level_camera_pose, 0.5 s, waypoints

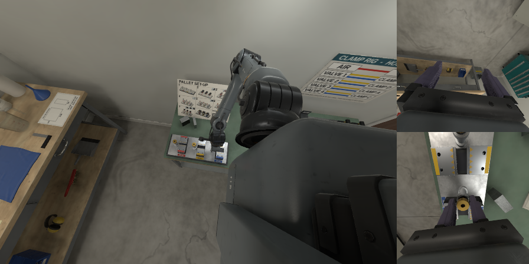R 103 869 227, 0 100 0, 0 0 100, 34. L -247 692 -442, -39 91 -15, -3 -18 -98, 94. Base. Head -80 69. Camera 997, 0 93 36, 100 0 0
R526717307500600500500500600034 L438673140461591485497482402094 B500500500 E500500

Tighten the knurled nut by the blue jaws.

R526717307500600500512500599000
